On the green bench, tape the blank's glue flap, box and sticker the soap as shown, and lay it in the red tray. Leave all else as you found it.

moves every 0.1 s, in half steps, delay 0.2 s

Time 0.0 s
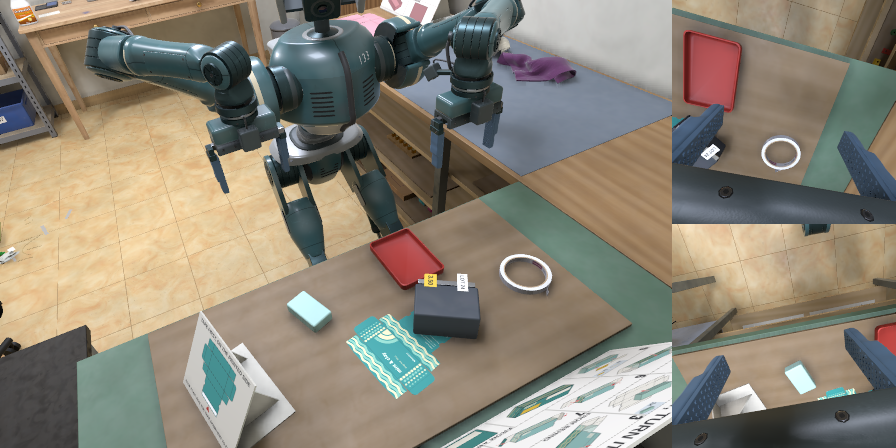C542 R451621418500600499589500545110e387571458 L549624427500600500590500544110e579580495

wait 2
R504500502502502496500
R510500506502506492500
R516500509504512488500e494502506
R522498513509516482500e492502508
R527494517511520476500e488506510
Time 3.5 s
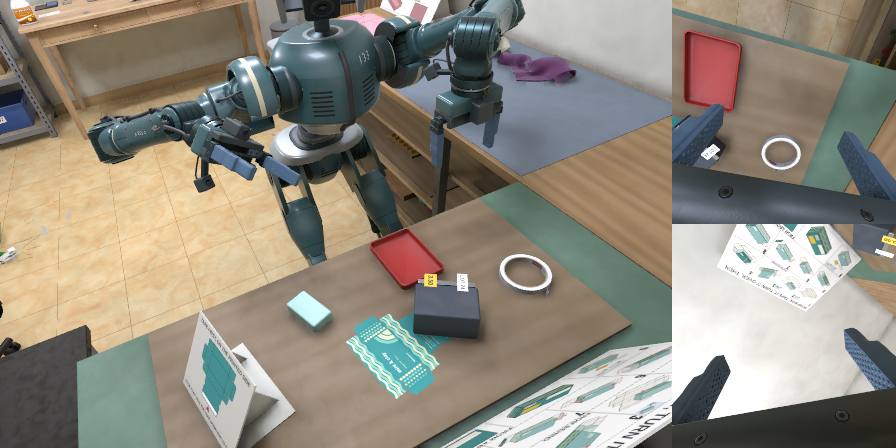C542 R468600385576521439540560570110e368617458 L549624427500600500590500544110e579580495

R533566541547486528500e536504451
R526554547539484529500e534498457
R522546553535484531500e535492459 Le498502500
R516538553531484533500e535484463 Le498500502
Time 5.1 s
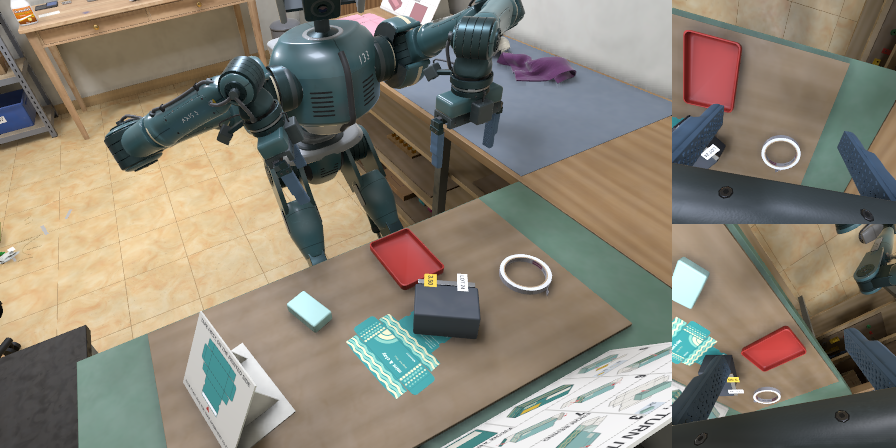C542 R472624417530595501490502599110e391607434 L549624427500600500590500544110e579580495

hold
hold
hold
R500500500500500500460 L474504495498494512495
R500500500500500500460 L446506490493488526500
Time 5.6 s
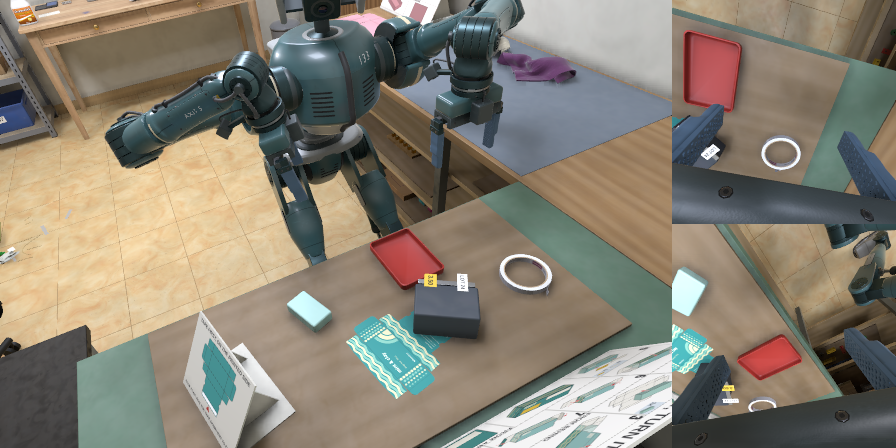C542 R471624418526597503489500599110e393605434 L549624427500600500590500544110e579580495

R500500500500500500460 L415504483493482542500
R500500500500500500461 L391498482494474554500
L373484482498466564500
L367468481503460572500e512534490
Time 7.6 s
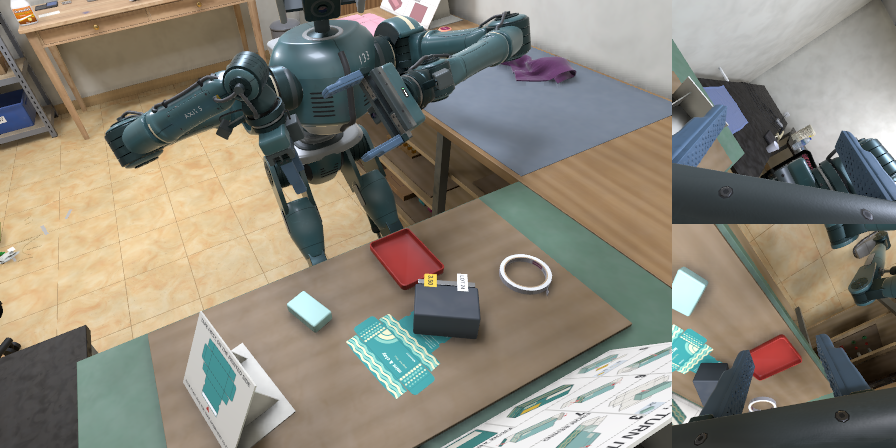C542 R471624418525597503489500599061e392605434 L496588398429497430457423547105e585593493

L540586493580458555500e481448515
L538600509580460553500e475442517
L531606527580458547500e467434519
L527608541579458541500e459434519
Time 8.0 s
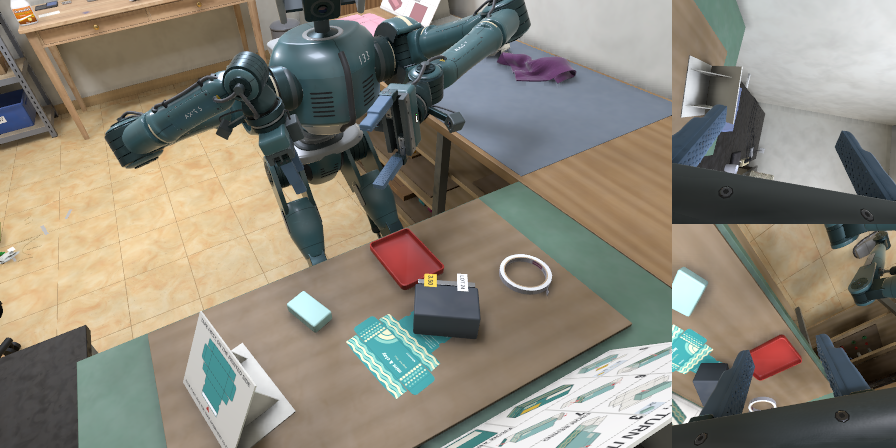C542 R471624418525597503489500599061e393605434 L505602394451516414492401486105e582584496

L522606557577458535500e474460513
L520606571577458531500e494490506
L515604593579460525500
L512600610581460519500
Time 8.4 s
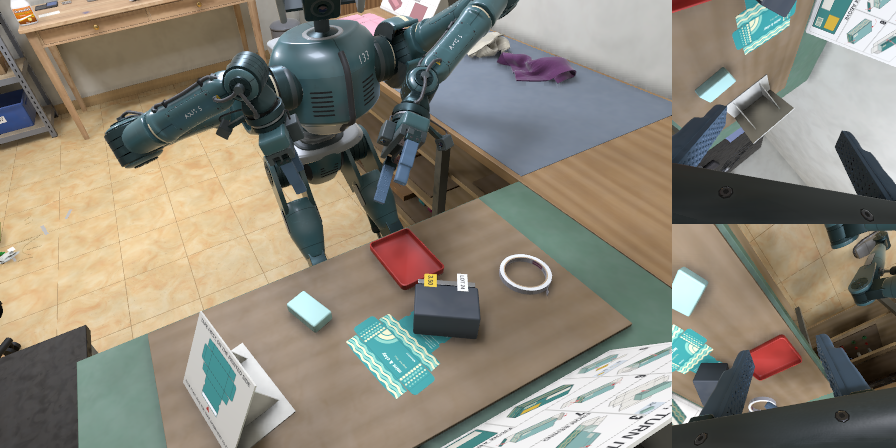C542 R471624418526597503489500599061e392605434 L511625402467552421532428439105e577573499

L510586620578462513500
L510568618572466507500e506506498
L508548602560474502500
L507530578544482500500
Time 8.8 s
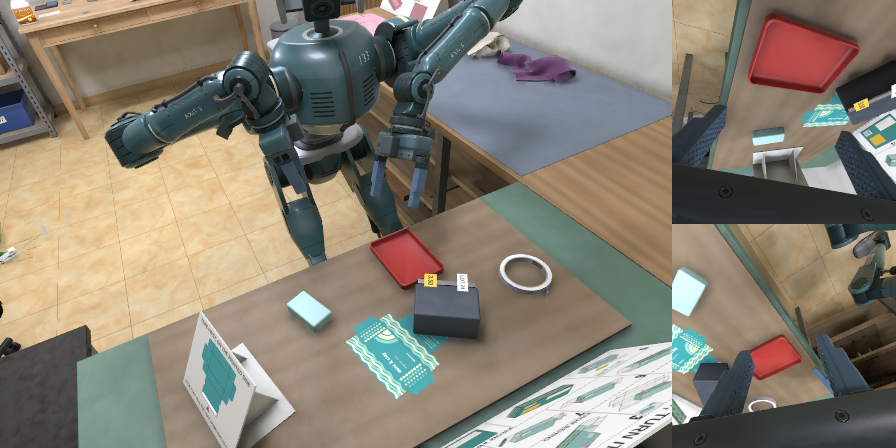C542 R471624418526597503489500599061e393605434 L515645424476585453561475425105e579575500

L504516548526490499500
L501506518
hold
hold
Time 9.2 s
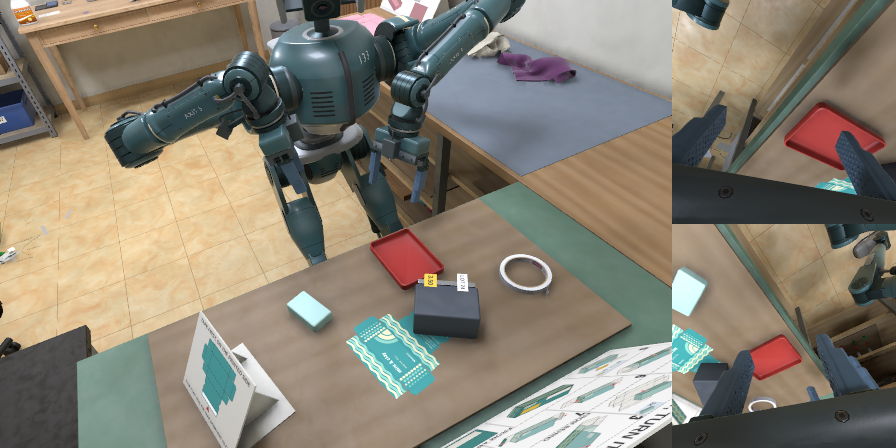C542 R471624418525597503489500599061e392605434 L516652441481596480572500430105e580575500

hold
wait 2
B502497500
B504493500
B507488499
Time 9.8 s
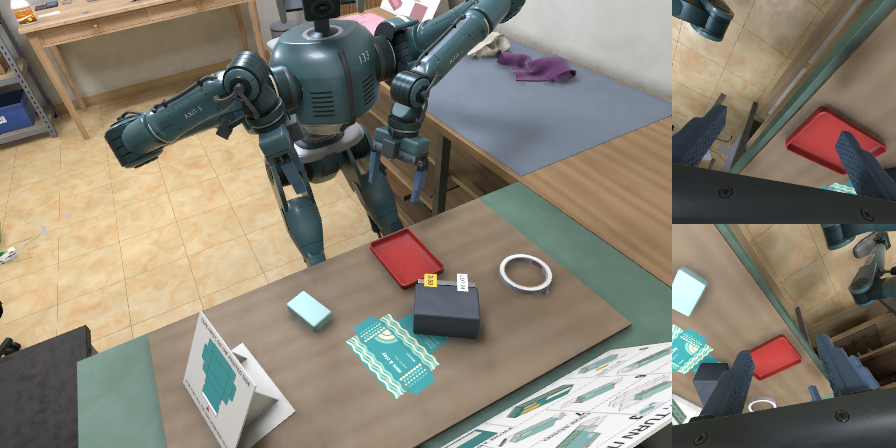C542 R471624418525597503489500599061e392605434 L516653441481596481572500430105e579575499

B509483499
L500500500 B512479498
B514475498
B516471498
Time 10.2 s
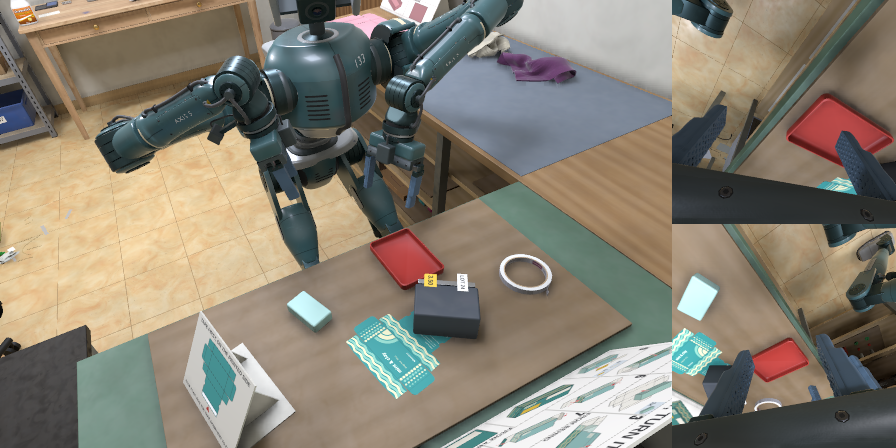C542 R467624413525597503489500599061e389605429 L513653436481596481572500430105e577575495

B518468498
B519466498
B520465498
B521463498
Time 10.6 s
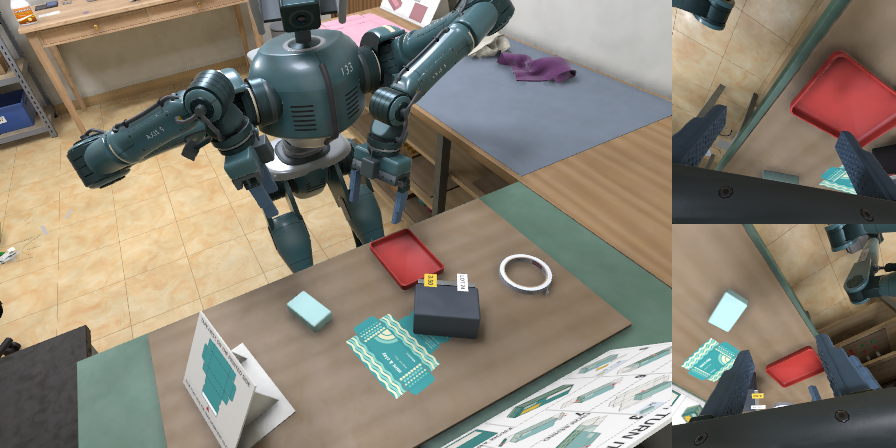C542 R458624401526597502489500599061e381605419 L504653424481596481571500430105e569575483

B522462497
B522461497
B521462497
B521462498
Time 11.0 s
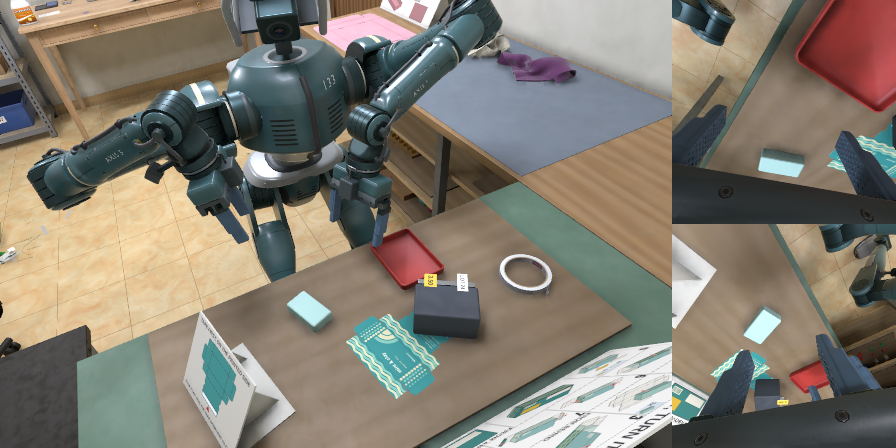C542 R447624386526597502490500600061e370605404 L493653408481596482571500429105e558575468

B520464498
B519466498
B518468498
B516471498
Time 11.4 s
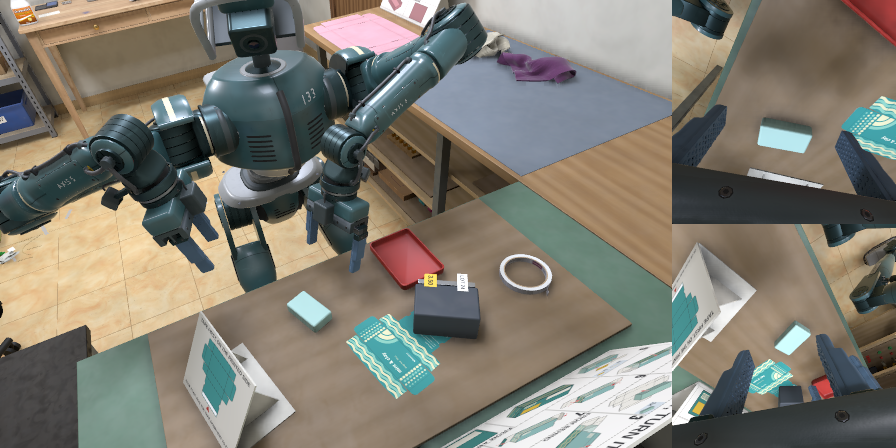C542 R436624371526597502491500600061e359605390 L482653393481596482570500429105e547575452

B514475498
B512479498
B510483499
B507487500
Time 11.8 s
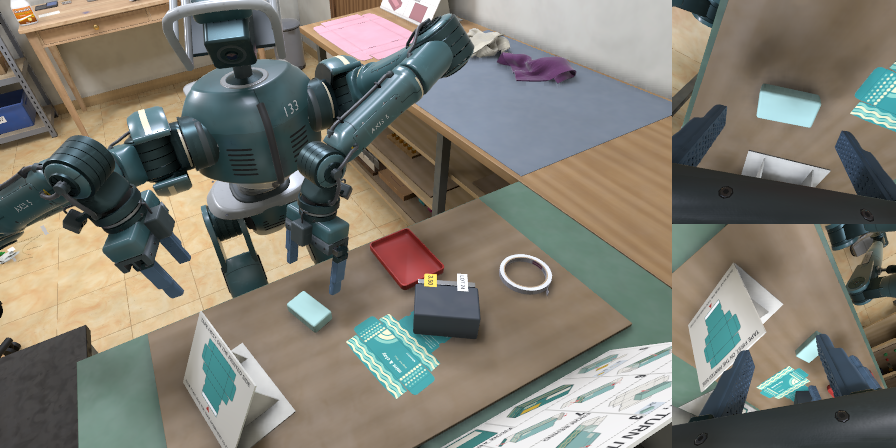C542 R427624360526597502491500600061e350605379 L473653382481596482570500428105e539575440

B505492500
hold
hold
hold
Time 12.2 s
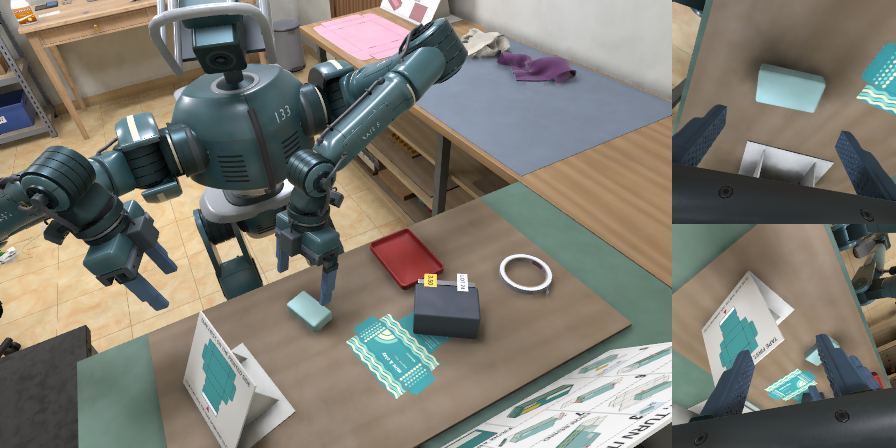C542 R424624356526597502492500600061e346605374 L470653377481596482570500428105e535575434

hold
hold
hold
L500520498508500490500
L500542496519498481500
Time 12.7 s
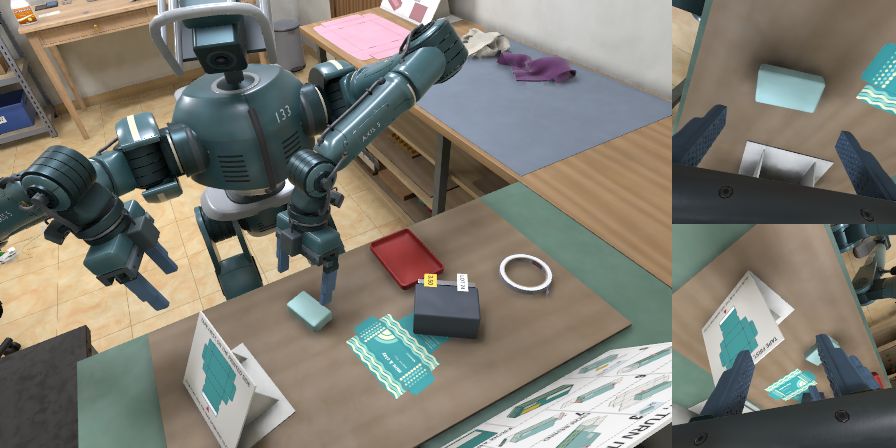C542 R424624356526597502492500600061e346605374 L470653377481596482570500428105e535575434

L500556496525498477500
L502556496523498479500
L502550498515500484500e459520465
L500542500508500490500e473514477
